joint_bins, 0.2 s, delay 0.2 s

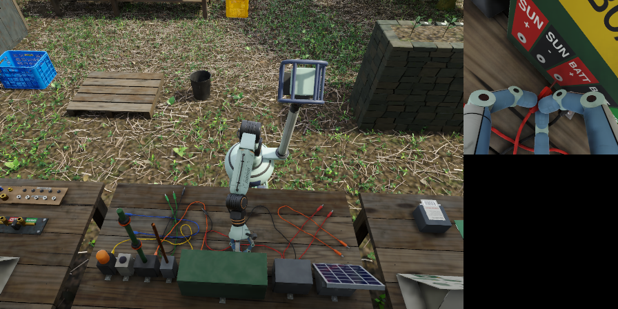R joints 10 14 88 28 30 44, 669 -55 40, 60 10 -79, 27 -96 8, 6, tips 0 -14 133, 5 3 127, -10 8 133. Torso joints 26. Base. Camera 1261 -80 1359, -67 -2 -74, -3 100 0

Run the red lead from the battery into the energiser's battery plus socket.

128 130 125 127 129 130 0 128 128 128 128 128 128 128 128 128 128 128 128 128
